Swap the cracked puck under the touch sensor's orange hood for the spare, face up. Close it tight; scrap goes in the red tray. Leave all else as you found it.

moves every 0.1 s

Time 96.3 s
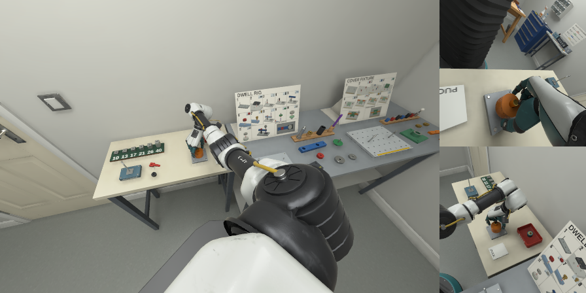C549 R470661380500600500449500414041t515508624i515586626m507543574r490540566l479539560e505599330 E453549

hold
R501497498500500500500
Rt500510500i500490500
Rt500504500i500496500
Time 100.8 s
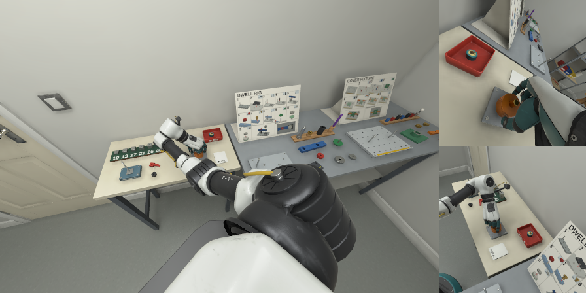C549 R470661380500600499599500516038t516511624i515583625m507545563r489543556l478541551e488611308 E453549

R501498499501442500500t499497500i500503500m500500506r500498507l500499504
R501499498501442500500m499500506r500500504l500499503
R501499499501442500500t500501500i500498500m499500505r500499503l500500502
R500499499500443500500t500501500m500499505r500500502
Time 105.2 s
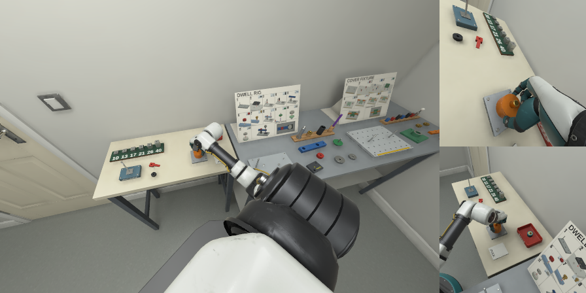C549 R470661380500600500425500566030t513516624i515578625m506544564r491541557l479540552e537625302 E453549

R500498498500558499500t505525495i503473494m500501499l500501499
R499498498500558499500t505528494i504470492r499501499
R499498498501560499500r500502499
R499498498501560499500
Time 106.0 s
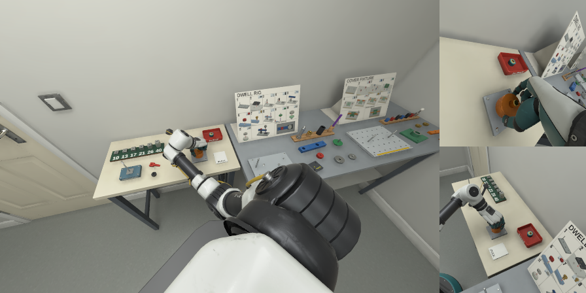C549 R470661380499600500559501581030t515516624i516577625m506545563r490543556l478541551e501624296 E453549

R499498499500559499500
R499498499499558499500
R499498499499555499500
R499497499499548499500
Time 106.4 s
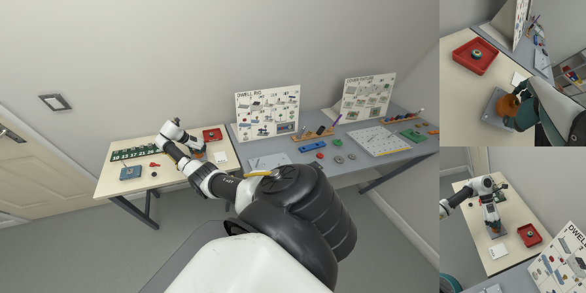C549 R470662380500600500600500506030t514516624i516577625m506545563r490543556l478541551e487609310 E453549

R500497499500531500500
R500497498500513500500
R500497498
Rt507527494
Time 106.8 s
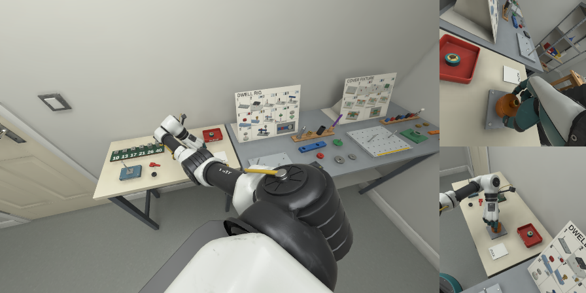C549 R470661380500600500598500479030t514516624i517577625m506545563r490543556l478541551e484602315 E453549

hold
hold
Rt503519497i501480496
R500498500500498500500t500506499i500494499
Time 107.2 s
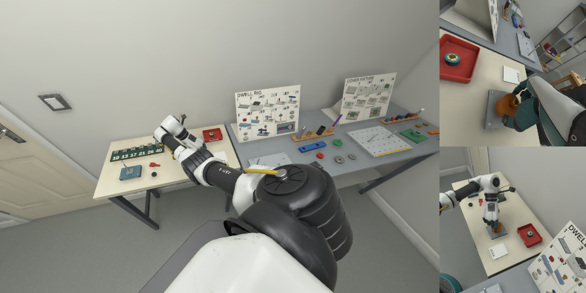C549 R470661380500600500598500479030t516516624i516577625m506545563r490543556l478541551e484601315 E453549

R500497500500494500500t499499500i500501500
R500497499500487500500t500497500i501503500
R500498499500471500500t500494500i501505500m500500501
R500499498500456500500t500492500i500507500m500499505r500499502l501498503
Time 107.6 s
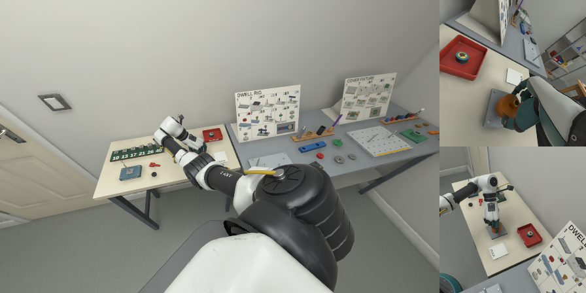C549 R470661380500600500600500498036t515512624i516581625m506545563r490543556l478541551e486607311 E453549

R500499497500447500500t500494500m500500506r500498506l500498505
R501498497501444500500t500498500i499502500m500500506r500498505l500499504
R501498498501442500500m500500506l500499502
R501499499501443500500m500499505r500498503l500500502
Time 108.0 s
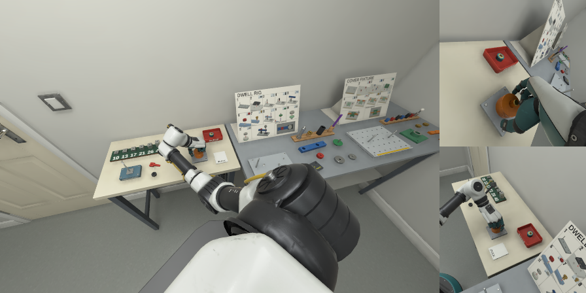C549 R470661380500600500575500567043t515507624i516586625m506544570r490541561l478540555e498622298 E453549

R500499499500443500500t500501500r500498503
R500499499500443500500m500500502r500499503
R500498499500442500500l501500502
R500498499501443501500r500501501
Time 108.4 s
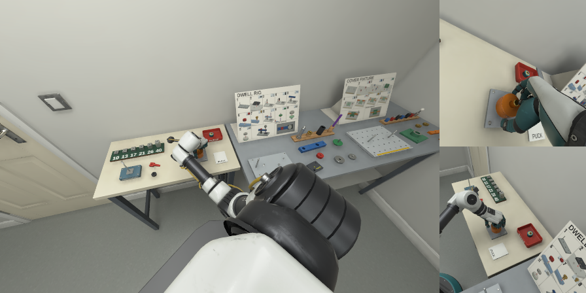C549 R470661380501600499507501600042t515508624i515586625m506544574r490539564l478539557e515629292 E453549

R500498499500443501500r500501501
R500499499500443501500r500501501l500500501
R499499499500442501500r500501501l500500501
R499499499499443501500
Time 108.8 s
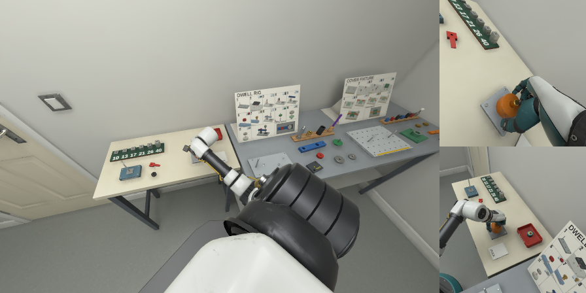C549 R470661380501600501442500582042t515508624i515586625m506544574r490540565l479539559e534627300 E453549

R499498499499444501500
R500498500499445501500
R500498500499446500500
R500497500499446500500
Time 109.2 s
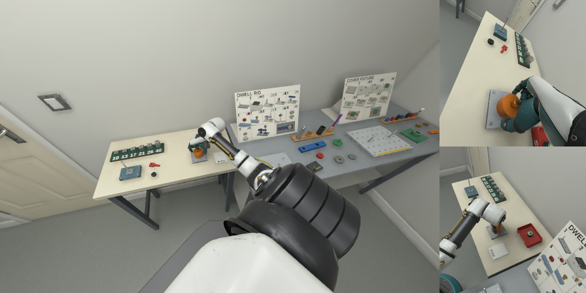C549 R470662380501600501401501511042t515508624i515586625m506544574r490540566l479539559e538618313 E453549

R499497499498445500500
R499498499498444500500
R499497499498447501500
R499497498499454500500
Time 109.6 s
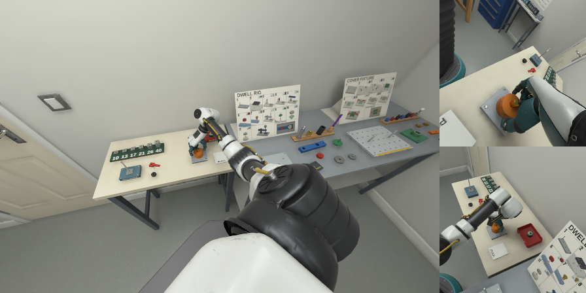C549 R470662380500600501419501441042t515508624i515586625m506544574r490540566l479539559e520609325 E453549

R500497497499460500500
R500497496499471499500
hold
R501496497499496499500
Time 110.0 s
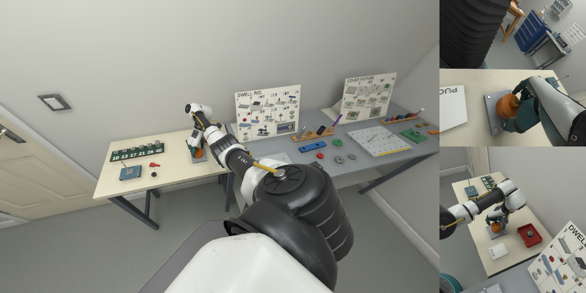C549 R470662380500600500448500414042t515508624i515586625m506544574r490540566l479539559e505599329 E453549

hold
hold
Rt500508500i500492500
Rt500511500i500488500
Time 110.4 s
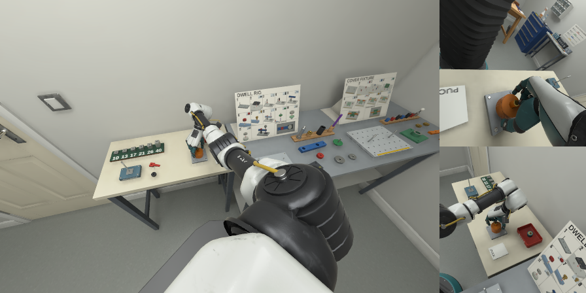C549 R470661380500600500449500414040t515509624i515584625m506544574r490540566l479539559e505598330 E453549

R500498498500501500500t500501500i500497500
Rt500508499i500492499m500500499r500500499l500500499
R500498498501501500500t501523496i502479496m500500497r500500497l500500498
R500498498501503500500t503537490i504465490l501500497
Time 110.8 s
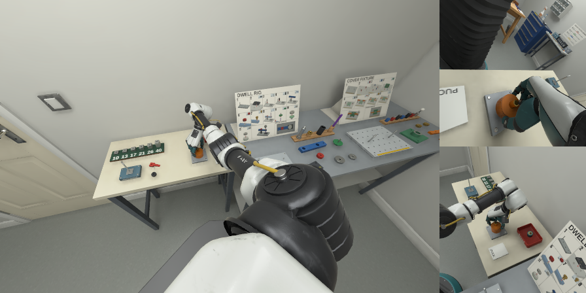C549 R470661380500600500448500415032t515514624i515578625m506544573r490540565l479539559e505598330 E453549

R500498498500516500500t504537490i504465489m500500497r500500497
R501498499500529500500t504539488i504462487m500500497r500500497l501501498
R501498498500538500500m500500497l500500498
R501498498501545500500t503537489i505464489m500500497r499500497l500500498
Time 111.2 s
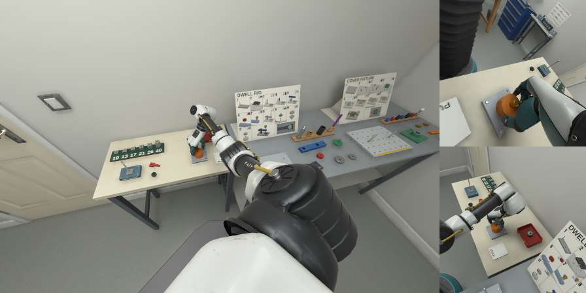C549 R470661380501600500424500436030t516516624i513577625m506544569r491540561l479540556e517607326 E453549

R500498498500551500500t502531492i505469492m500500497r499500497l500500498
R500498498500554501500t501527494i503474494m500500497l500501498
R500498498500554501500t504523495i501477495m500500497r500501497l500501498
R500498498501554501500t503521496i502479496m500500497l500501498
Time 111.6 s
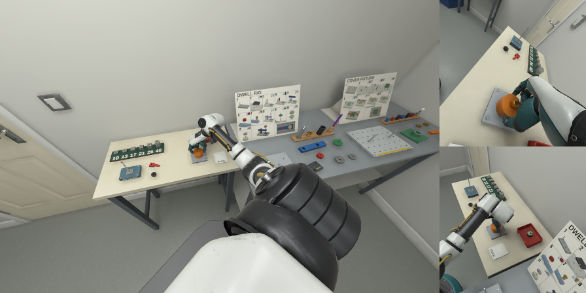C549 R470661380501600499400501500030t514516624i515578625m506544565r490540558l478540553e536616316 E453549

R500498498501554500500t503519497i502480497m500501498l500501498
R500498498501555500500m500501498r500501499
R500498498500556500500t503521496i502477495
R500499498500557500500t504524495i503474494r500502499
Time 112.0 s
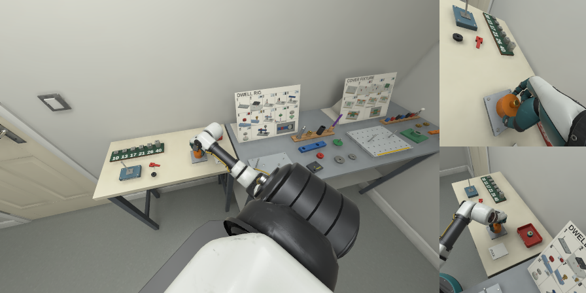C549 R470661380499600499425500567031t514516624i515579626m506545563r490542556l478541551e537625302 E453549

R500499498500558499500t504525495i503473494
R500498498501559498500t504526494i504472493
R499498498500560498500i503471493
R499498498500560498500t502526494
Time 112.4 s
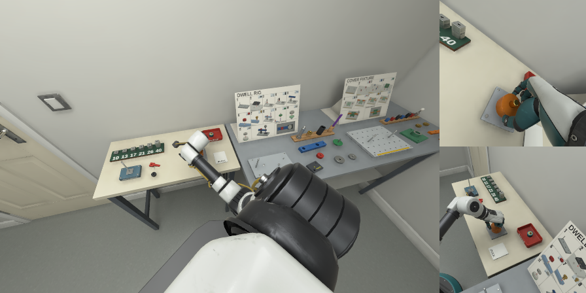C549 R470661380499600500484500599030t515516624i516579626m506545563r490543556l478541551e519630292 E453549

R499499498500559499500t503528493i503470492
R499498498500559499500t502527494i503471493
R500498498499559499500i503472493
R499498499499560498500t502526494
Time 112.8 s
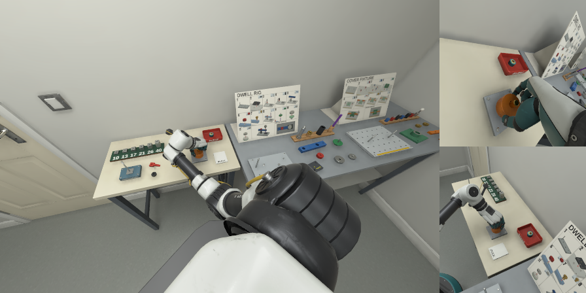C549 R470662380498600500567501574030t516516625i514578625m506545563r490543556l478541551e501624296 E453549

R499498498499559498500t502525494i504474494
R500498498499557499500t501525495
R500498498499554500500t501523495i504475495
R500498498499548500500t501524495
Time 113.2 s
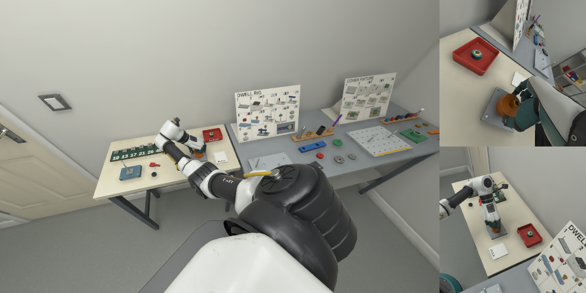C549 R470662380499600500600501506031t515516624i515578625m506545563r490543556l478541551e487609310 E453549

R500498498499530499500
hold
R500498497500503500500
hold
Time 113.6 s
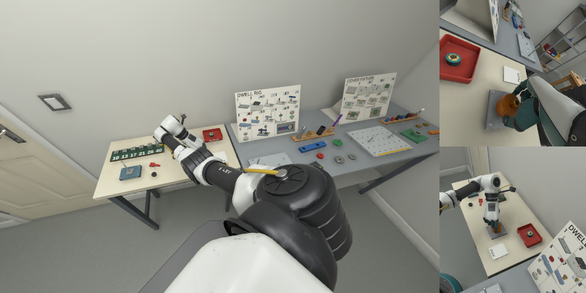C549 R470662380500600500598500479031t515516624i515578626m506545563r490543556l478541551e483601315 E453549

Ri503474494
R500498498i502475494
Rt501512498i501488498
R500498498500499500500t500499500i499500500
R500498498500495500500t500498500i500502500
R500498498500491500500t499496500i500504500
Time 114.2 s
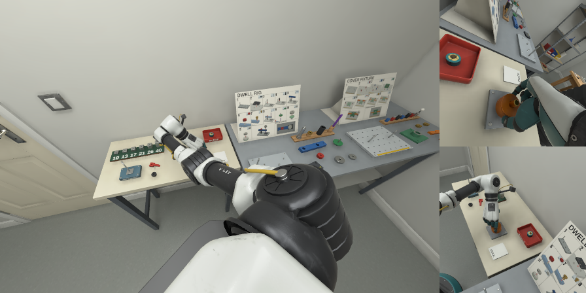C549 R470661380500600500598500481033t516514625i515580626m506545563r490543556l478541551e484602315 E453549

R500498499500478500500t499492500i500508500m500499503r500498502l500499501
R500498499500462500500m500499506r500499504l500499503
R501498498500449500500t500496500i500503500m500500507r500497505l501497504
R501498498501445500500i500499500m500500506r500499506l501499505
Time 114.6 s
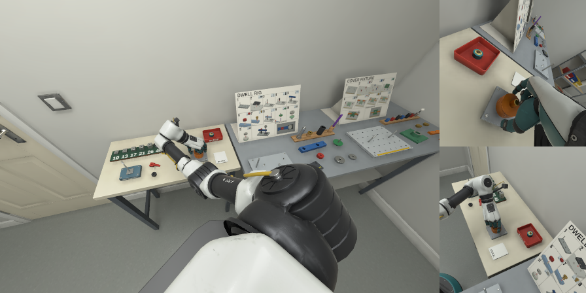C549 R470661380500600499597500526044t515507625i515587626m506544568r490541559l478540554e490613306 E453549

R501498498501443500500t500501500m500500506
R500499499501443500500r500500504l500500503
R500499499500442500500
R500499499500443500500m500500501r500500502l500500502
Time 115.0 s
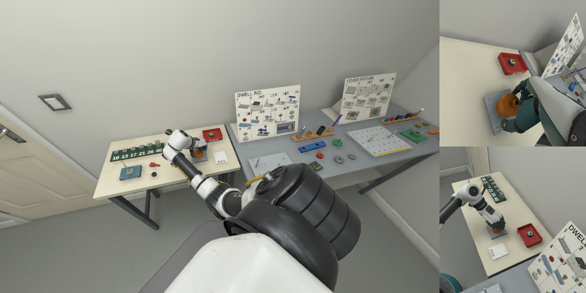C549 R470661380500600499551500586042t515508625i515586626m506544574r490540565l478539558e504626294 E453549

R500498499500443500500
R500498499500442501500r500500501
R500498499500442501500
R500498499500442501500
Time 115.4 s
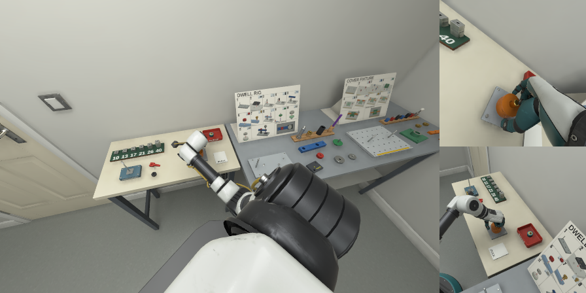C549 R470661380501600500476501597042t515508625i515585626m506544574r490540566l478539559e523629294 E453549

R500499499500443501500
R499499500500443501500
R499498500499443501500
R499498500499444501500
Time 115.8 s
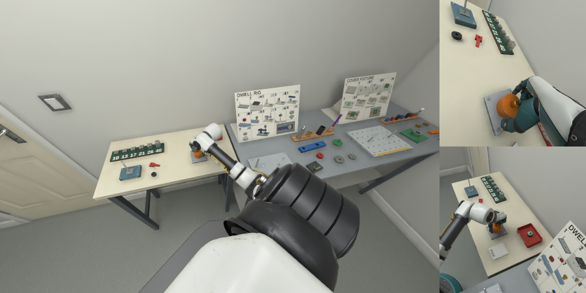C549 R469662380501600501415501552042t515508625i515585626m506544574r490540566l478539559e538623305 E453549

R500498500498445501500
R500498500498446501500
R500497499499446501500m500500501
R499497499499444500500
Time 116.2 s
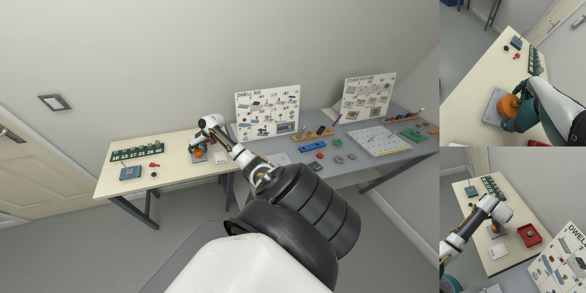C549 R470662380501600501402501481042t515508625i515585626m506544574r490540566l478539559e533615318 E453549

R499498499499445500500
R499497499499451500500
R500497498499458500500
R500497497499467499500
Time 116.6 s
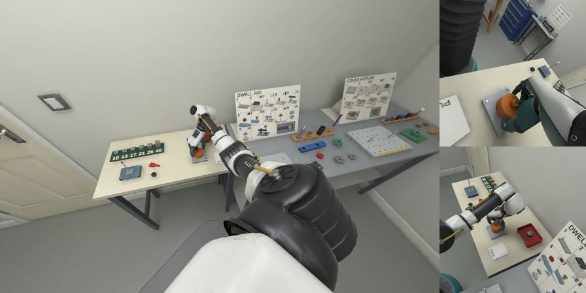C549 R470662380499600501434500425042t515508625i515585626m506544575r490540566l478539559e512604327 E453549

R500496497499480499500
hold
hold
R501498497
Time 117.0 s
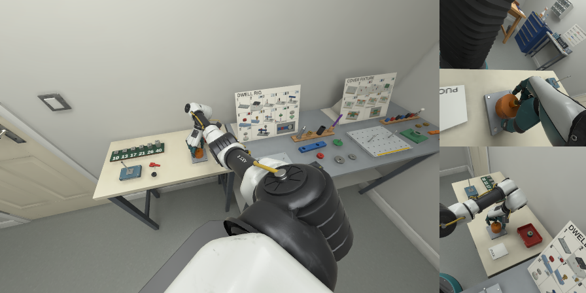C549 R470661380500600500449500414042t515508625i515585626m506544575r490540566l478539559e505598330 E453549

hold
hold
R500498498t500502500i500497500
Rt500511500i500489500
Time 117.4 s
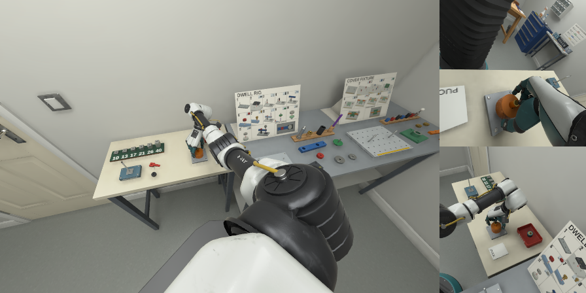C549 R470661380500600500448500414040t515509625i515584626m506544575r490540566l478539559e505598330 E453549

Ri500489500
R501498498500501500500t500509500i500496500
Rt501503499i501494499
R500498498501503500500t502518497i503479496m500500497r500500498l501500499
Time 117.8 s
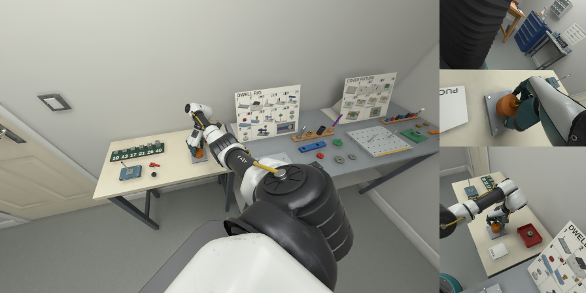C549 R470661380500600500448500415032t514514624i515578625m506544575r490540566l478539559e505598330 E453549

R500498498501515500500t503531492i504465490r500500497l501500497
R501498499501529500500t503537489i504462487m500500497
R502498499500538500500t503539488i504462486m500500497r500500497
R501498499500546501500t503535490i505464488m500500497r500500497l500500498
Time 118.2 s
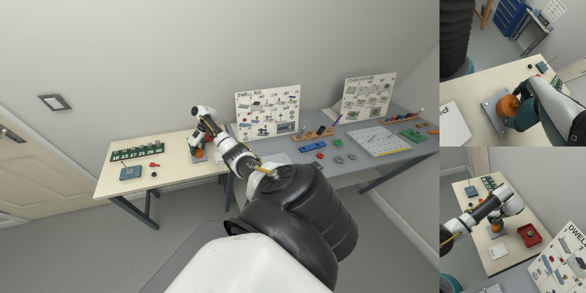C549 R470662380501600500419501441029t513516624i518576626m506544570r490540562l479539556e517607326 E453549

R501498498500552501500t504530493i504468491m500500497l500500498
R501498497500555501500t506526494i501472492m500500497r500500497l500501498
R500498498500554500500t503521496i504476495m500500497r500500497l500501498
R500498498500554500500t504515498i502482497m500500497l500501498
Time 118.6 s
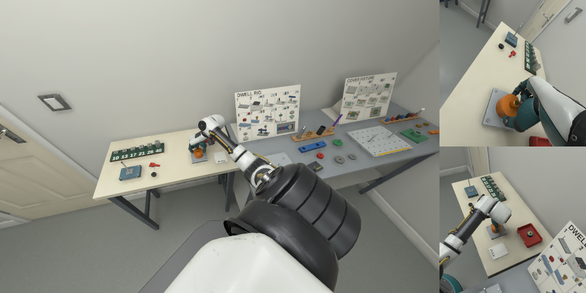C549 R470662380501600499400501509030t513516624i515577626m506544567r491540559l479540553e536616315 E453549

R500498498501554500500t504513498i501483497m500500497r500501498l500501498
R500498498501555500500t504513498i501484497m500500497l500501498
R500498498501555500500t503514498i501483497m500501498r499501499
R500498498501557500500t504521497i503476495r499501499
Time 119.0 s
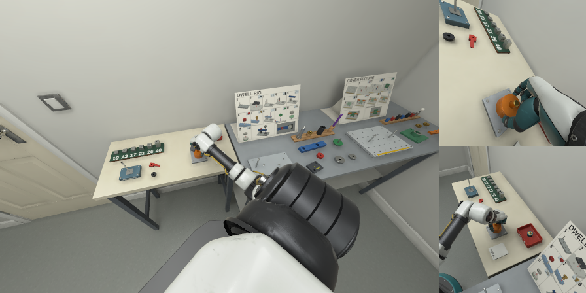C549 R470662380500600499432500573030t514516624i514577626m506544563r490541557l478541551e537625302 E453549

R500498498500559500500t503523496i503474494m500501499
R500498498500559499500t503522496r500501499
R500498498500559499500r500501499
R500498497500560498500
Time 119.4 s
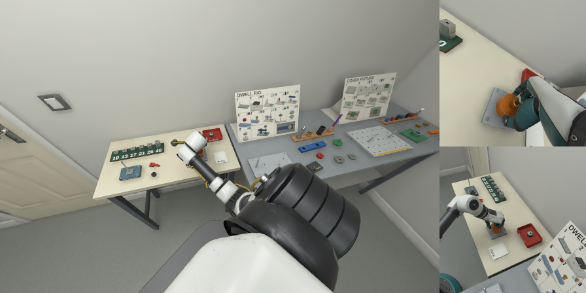C549 R470662380499600499504501600030t515516624i514577625m506545563r490542556l478541551e519629292 E453549

R499498497500559498500t502521496i503476495r500501499
R499498498500560498500
R499498498500559499500t501520496i503477495
R499498498500559499500
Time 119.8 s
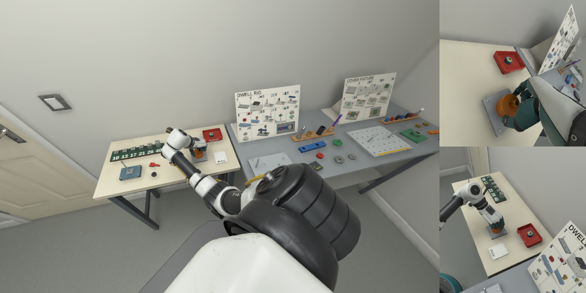C549 R470662380499600500574501568030t515516624i514577625m506545563r490543556l478541551e500624296 E453549

R499498498500559499500
R499498498499558499500
R499498498499555499500
R499497498499549499500
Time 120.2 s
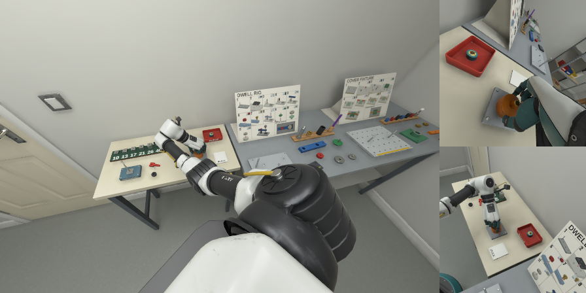C549 R470662380500600500600500507030t515516624i514577625m506545563r490543556l478541551e487609310 E453549

R500497497500531500500
R500497497500514500500i504476495
hold
hold
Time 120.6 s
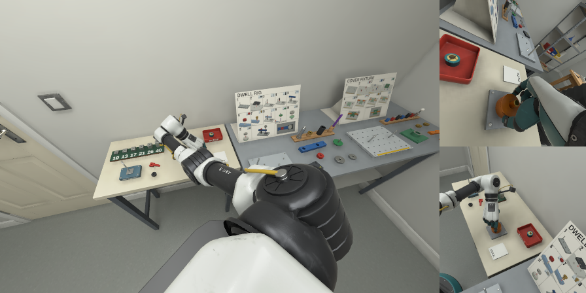C549 R470662380500600500598500479030t515516624i516577626m506545563r490543556l478541551e484601315 E453549

Rt501521496
R499498499500499500500t500510499i501488498
R499498499500498500500t499500500i499500500
R500497499500494500500t500498500i500502500
R500497499500487500500t500496500i500504500
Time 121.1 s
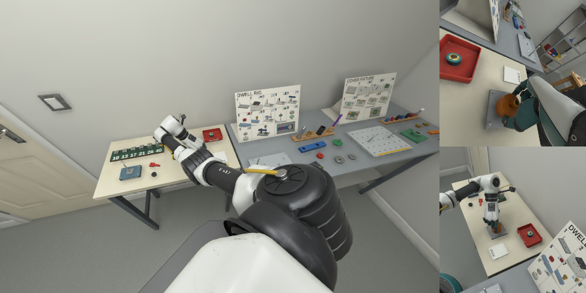C549 R470662380500600500598500482033t515514625i515579626m506545563r490543556l478541551e484602315 E453549

R500498499500471500500t500492500i501507500m500499503r500499502l500499501
R500499498500456500500i500507500m500499506r500499504l500499503
R501499497500446500500t500496500r500497505l501497504
R501498498501443500500i500501500m500500506r500499506l501499505
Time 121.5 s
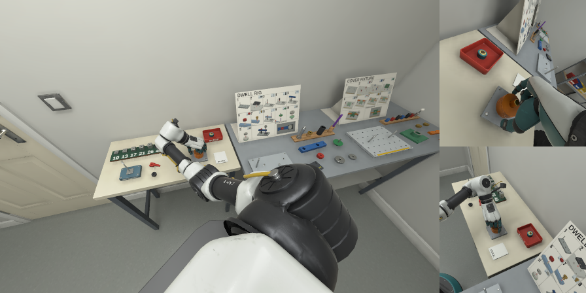C549 R470662380500600499597500524042t515508625i515586626m506544567r490542558l478540553e491615304 E453549

R501498498501443500500t500501500i500499500m500500506
R501499499500443500500r500500504l500500503
R501499499500443500500m500500503
R500499499501443500500r500500502l500500502
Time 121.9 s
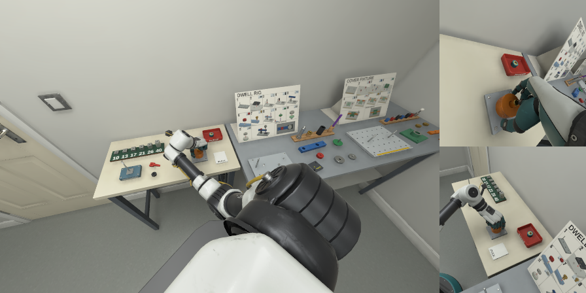C549 R470661380500600499545501590042t515508625i515586626m506544573r490540564l479539558e506627294 E453549

R500498499501442500500
R500498499500442501500r500500501
R500498499500443501500
R500499499500443501500
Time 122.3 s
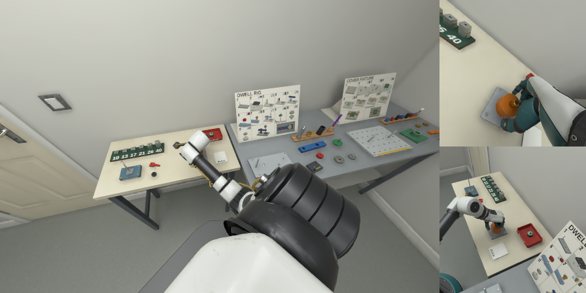C549 R470661380501600500469500595042t515508625i515586626m506544574r490540566l479539559e525629294 E453549

R499499499499442501500
R499499499499443501500
R499498500499444501500
R500498500499445501500
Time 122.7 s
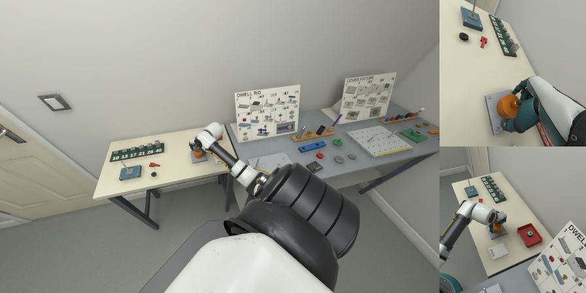C549 R469662380501600501411500546042t515508625i515586626m506544574r490540566l479539559e539622306 E453549

R500498500499445501500m500500501
R500498500499445500500
R500498500499445500500
R499498499499444500500
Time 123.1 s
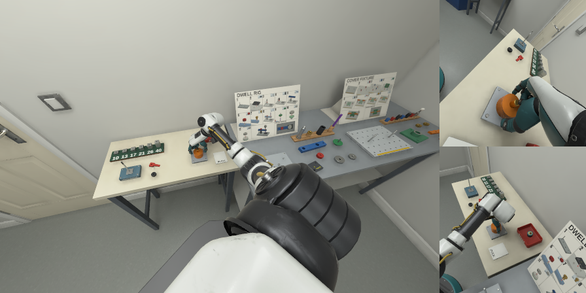C549 R470662380501600501403501474042t515508625i515586626m506544574r490540566l479539559e530614319 E453549

R499498498499448500500
R499497498499454500500
R500497498499460500500
R501497497499471500500
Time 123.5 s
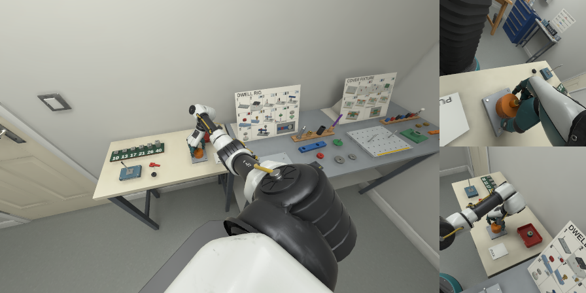C549 R470662380499600500438500421042t515508625i515586626m506544574r490540566l479539559e510602328 E453549

R501497497
hold
hold
hold
